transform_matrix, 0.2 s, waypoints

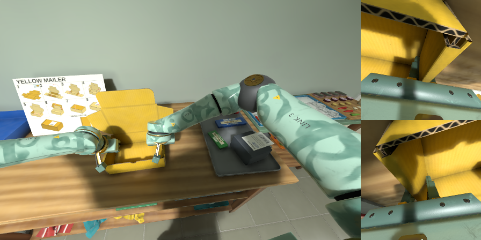R 539 -6 39, 45 1 -90, 8 100 5, 26. L 557 220 22, 42 -3 -91, 7 100 0, 9. Base. Head -13 42. Camera 171 -17 516, 72 -16 -67, -22 -98 0
right matrix: -0.892 0.077 0.446 0.539 0.092 0.996 0.013 -0.006 -0.443 0.052 -0.895 0.039; gripper: 0.026
left matrix: -0.906 0.072 0.418 0.557 0.066 0.997 -0.030 0.220 -0.419 0.000 -0.908 0.022; gripper: 0.009
base: 0.000 0.000 0.000
head: -0.219 0.742

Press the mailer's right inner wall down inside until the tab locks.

right matrix: -0.893 0.077 0.443 0.539 0.091 0.996 0.010 -0.013 -0.440 0.049 -0.896 0.032; gripper: 0.017
left matrix: -0.899 0.076 0.432 0.558 0.066 0.997 -0.038 0.217 -0.433 -0.006 -0.901 0.019; gripper: 0.000
